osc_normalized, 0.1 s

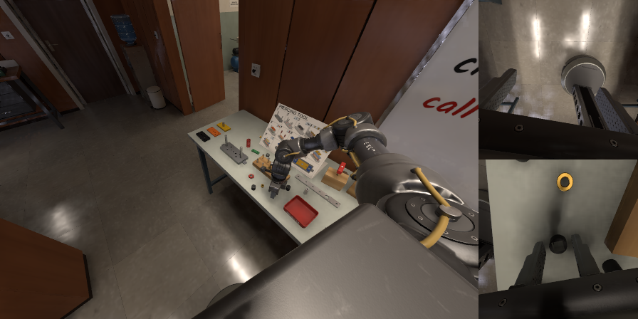R 442 -415 19, 0 0 -100, 59 -81 0, 37. L 465 429 470, 0 0 -100, 0 -100 0, 110. Base. Head -28 46. Camera 121 -38 748, 61 -33 -72, -47 -88 0

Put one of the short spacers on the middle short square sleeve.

[-0.001, 0.000, -0.003, 0.000, 0.000, 0.000, 0.32, 0.000, 0.000, 0.000, 0.000, 0.000, 0.000, -1.00, 0.000, 0.000, 0.000, 0.000, 0.000]
